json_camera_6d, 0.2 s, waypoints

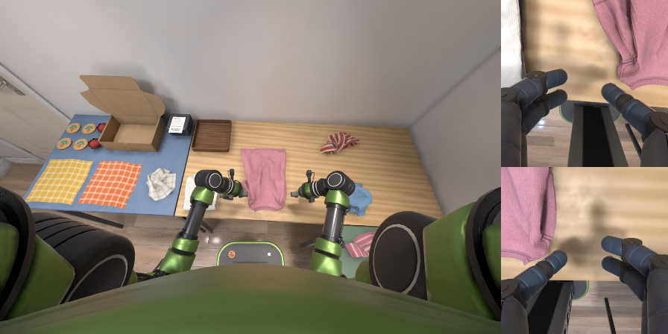R 236 129 861, -1 30 95, 100 -5 2, 34, tips 0 -26 145, 12 25 146, -12 25 147. L -73 130 859, 0 37 93, 100 5 -2, 34, tips 0 26 145, 12 -25 146, -12 -25 146. Base. Head 0 63. Camera 943, 0 -45 -89
{"right": {"position": [0.236, 0.129, 0.861], "rotation": [-0.050, -0.953, 0.300, 0.999, -0.045, 0.021], "gripper": 0.034, "thumb": [0.000, -0.026, 0.145], "index": [0.012, 0.025, 0.146], "middle": [-0.012, 0.025, 0.147]}, "left": {"position": [-0.073, 0.130, 0.859], "rotation": [0.053, -0.929, 0.366, 0.999, 0.048, -0.021], "gripper": 0.034, "thumb": [0.000, 0.026, 0.145], "index": [0.012, -0.025, 0.146], "middle": [-0.012, -0.025, 0.146]}, "base": [0.000, 0.000, 0.000], "head": [0.001, 1.099]}

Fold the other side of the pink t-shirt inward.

{"right": {"position": [0.263, 0.114, 0.854], "rotation": [-0.010, -0.956, 0.293, 1.000, -0.009, 0.007], "gripper": 0.034, "thumb": [0.000, -0.026, 0.145], "index": [0.012, 0.025, 0.146], "middle": [-0.012, 0.025, 0.147]}, "left": {"position": [-0.097, 0.114, 0.854], "rotation": [0.010, -0.927, 0.376, 1.000, 0.010, -0.002], "gripper": 0.034, "thumb": [0.000, 0.027, 0.145], "index": [0.012, -0.025, 0.146], "middle": [-0.012, -0.025, 0.146]}, "base": [0.000, 0.000, 0.000], "head": [0.001, 1.099]}
